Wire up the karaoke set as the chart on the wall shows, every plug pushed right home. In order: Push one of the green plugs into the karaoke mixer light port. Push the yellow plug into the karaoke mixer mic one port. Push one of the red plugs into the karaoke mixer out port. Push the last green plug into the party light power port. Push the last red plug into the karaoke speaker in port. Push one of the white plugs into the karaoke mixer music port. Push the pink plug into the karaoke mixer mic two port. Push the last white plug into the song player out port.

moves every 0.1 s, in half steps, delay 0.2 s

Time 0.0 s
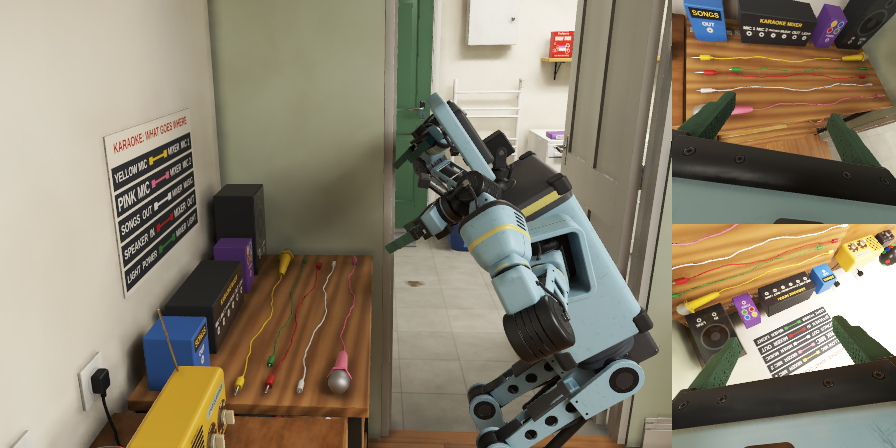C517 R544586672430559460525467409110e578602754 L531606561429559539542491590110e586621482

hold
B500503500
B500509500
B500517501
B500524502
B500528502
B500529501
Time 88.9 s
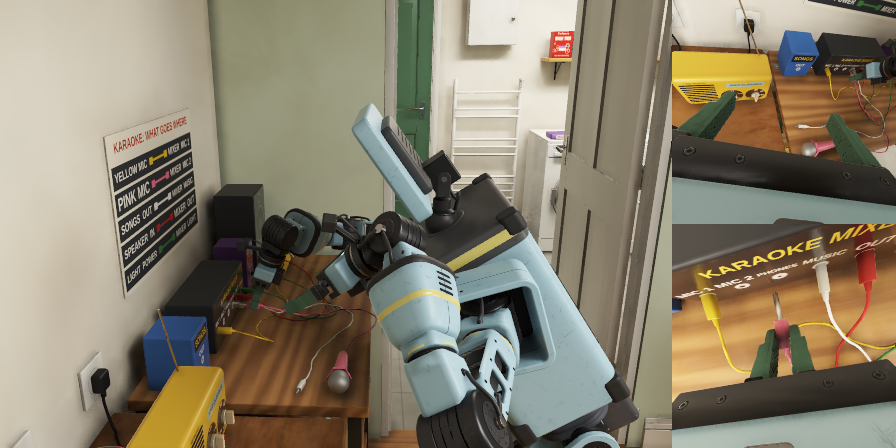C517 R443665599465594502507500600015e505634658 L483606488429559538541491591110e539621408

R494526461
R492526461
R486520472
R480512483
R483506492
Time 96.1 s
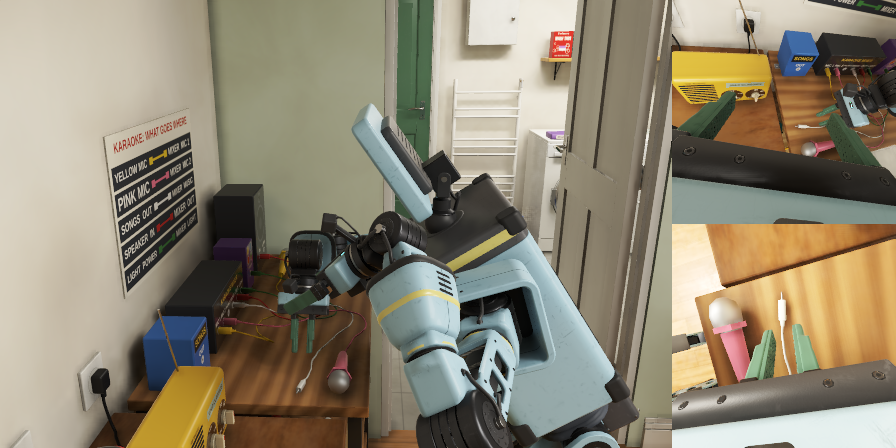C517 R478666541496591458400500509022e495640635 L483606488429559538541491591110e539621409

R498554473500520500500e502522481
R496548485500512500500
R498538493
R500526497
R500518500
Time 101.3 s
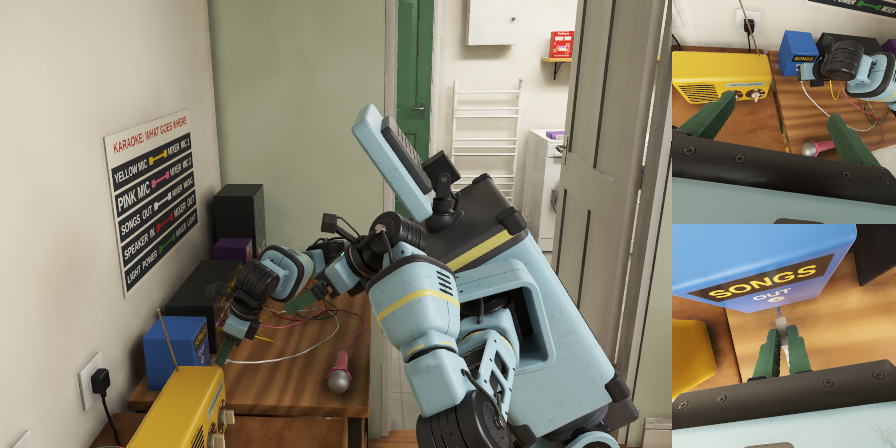C517 R431671541456590503506499600011e492634607 L483606488429559538541491591110e539621409

R490500500
R487500500
R483502502
hold
hold
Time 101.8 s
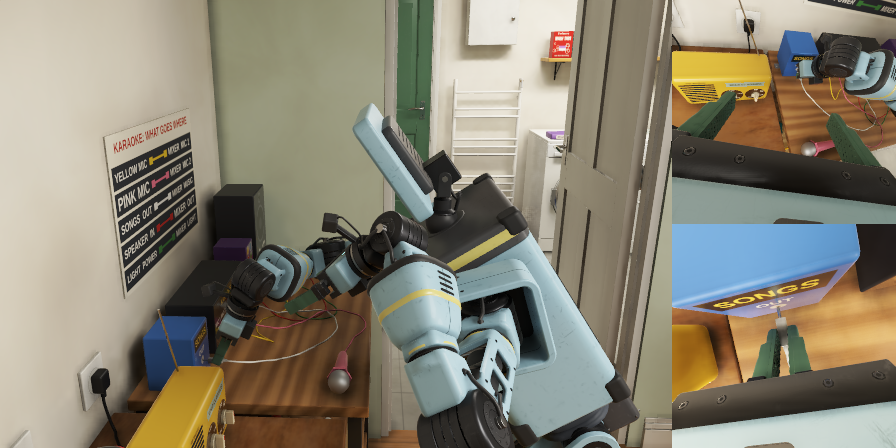C517 R430671541457590503506499600011e492633605 L484605488429559538541491591110e539621408

hold
R487502500
R479502502
R473502502
R468502503
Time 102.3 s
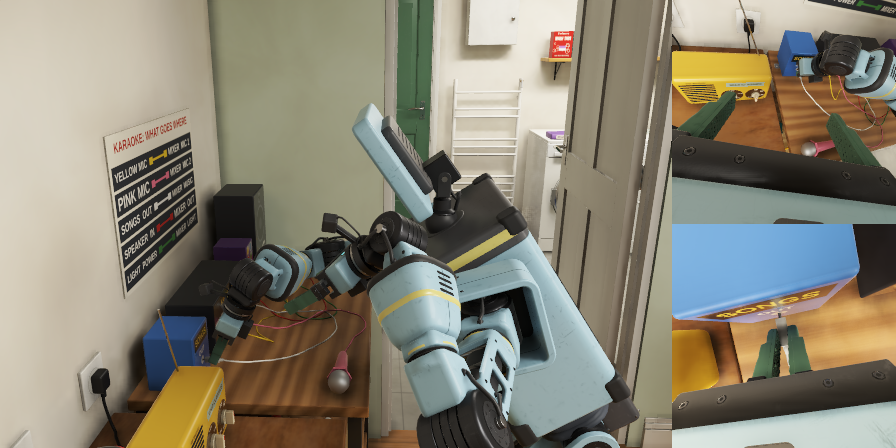C517 R427671542456590503506499600011e492633604 L483605488429559538541491591110e539621408

R473502502
hold
hold
R486502502
R496502502
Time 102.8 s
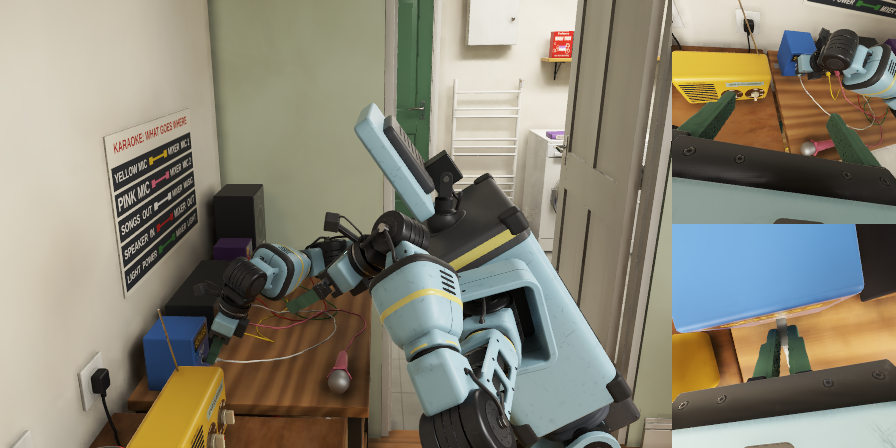C517 R426671542459591503506499600011e492632602 L484605488429559538541491591110e539621409

R502502501
R504500501e497496508
hold
hold
R504500501
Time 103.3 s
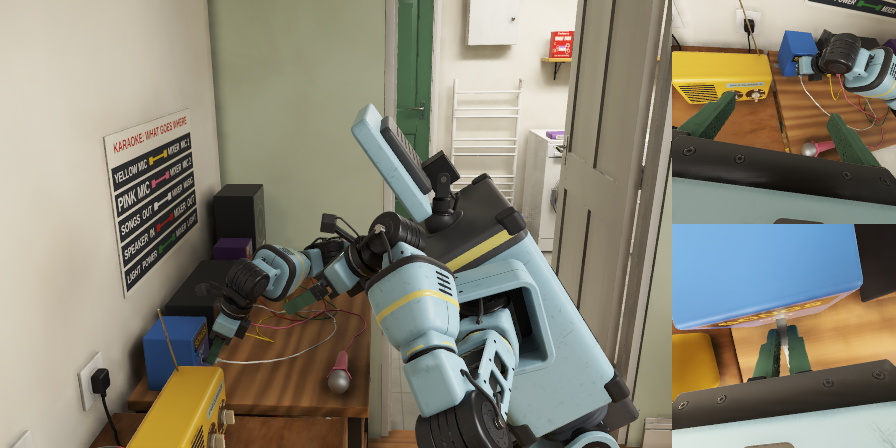C517 R426671542456590503506500600011e491633604 L483606488429559538541491591110e539621408

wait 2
R502500501
R500500500501502498517
hold
R499500502
hold
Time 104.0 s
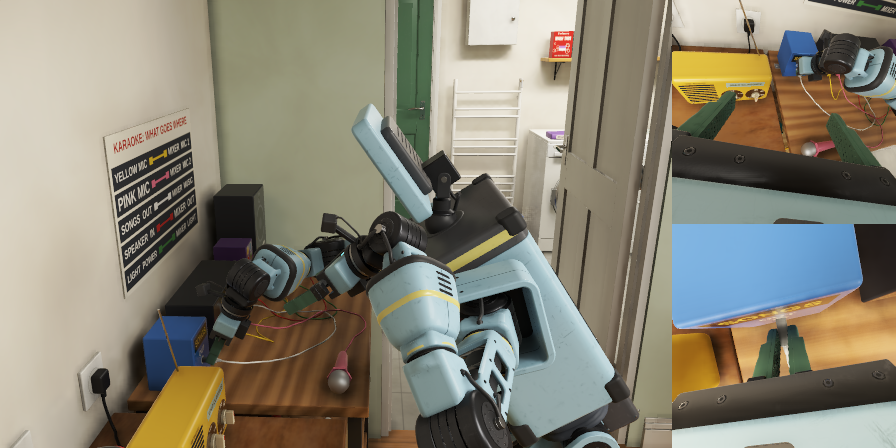C517 R426671542456590503506499600011e491632604 L483606488429559538541491591110e539621409

R500496500
R508476499
R521454498499498502500
R541444498500500503500
R560444497500500503540
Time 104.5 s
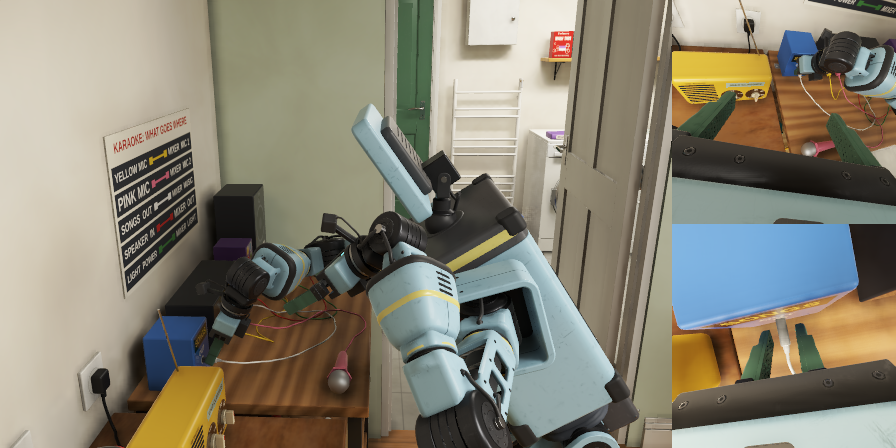C517 R427669542456590504507499600028e491631604 L483606488429559538541491591110e539621409

R574454495501500506540
R582466497501500506540e497490520
R584476495500500503540e498486519
R578480496500500503540e498474516
R565488496500500503535e498468513
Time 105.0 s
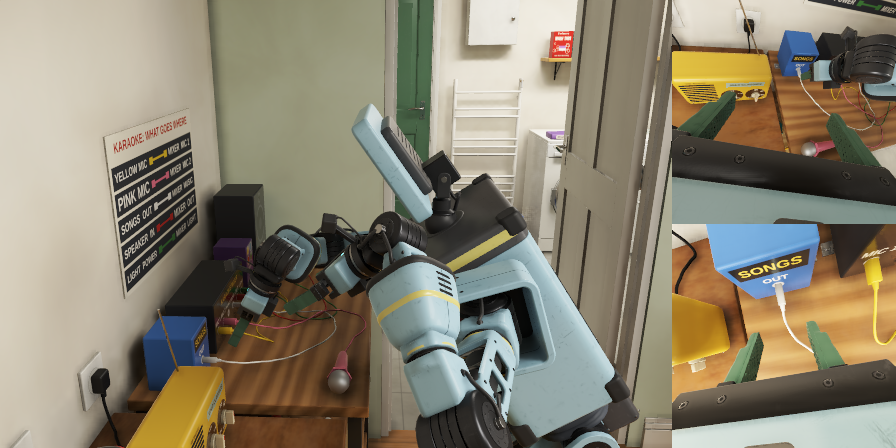C517 R443655541452588503506500600060e491628610 L483606488429559538541491591110e539621409

R550494497e499468504
R526498499e500480500
R507500500
hold
hold
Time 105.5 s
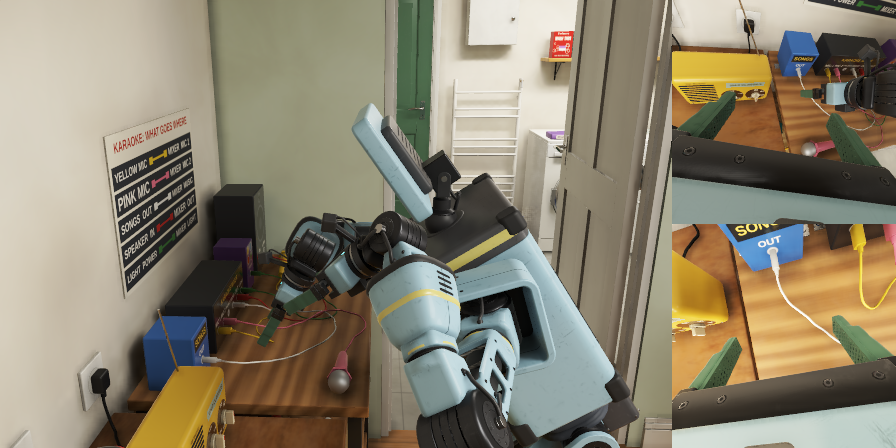C517 R458652540450586503506500600110e490621613 L483605488429559538541491591110e539621408

hold
hold
hold
hold
hold
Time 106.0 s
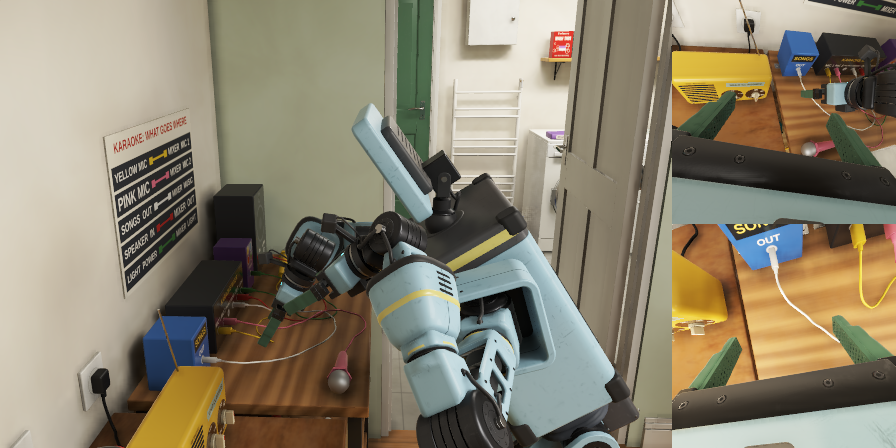C517 R459652540450587503506500600110e490621613 L483606488429559538541491591110e539621408

hold
hold
hold
hold
hold
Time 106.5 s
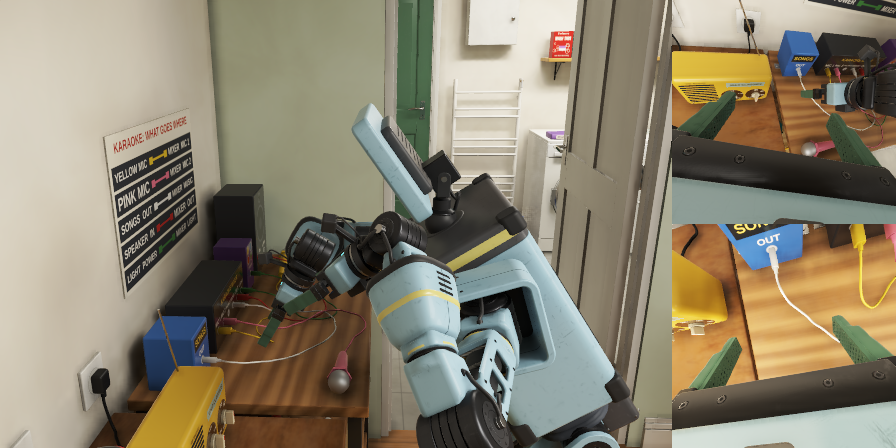C517 R459652540450587503506500600110e490621613 L483606488429559538541491591110e539621408

done
